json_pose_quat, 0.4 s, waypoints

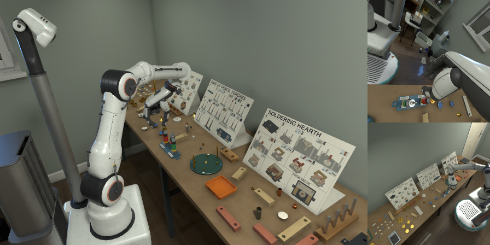R 351 407 203, 1 1 -100, -96 26 0, 32, tips 21 40 176, 34 93 178, 9 93 178, -14 57 94, -30 56 84. Base. Camera 162 -751 827, 24 85 -48, 95 -30 -7
{"arm": {"position": [0.351, 0.407, 0.203], "rotation": [0.006, -0.607, 0.795, 0.003], "gripper": 0.032, "thumb": [0.021, 0.040, 0.176], "index": [0.034, 0.093, 0.178], "middle": [0.009, 0.093, 0.178], "ring": [-0.014, 0.057, 0.094], "little": [-0.030, 0.056, 0.084]}, "base": [0.000, 0.000, 0.000]}

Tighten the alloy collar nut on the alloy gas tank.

{"arm": {"rotation": [0.006, -0.607, 0.795, 0.002], "thumb": [0.020, 0.040, 0.177], "ring": [-0.014, 0.057, 0.093], "little": [-0.030, 0.055, 0.084]}, "base": [0.009, -0.018, 0.000]}
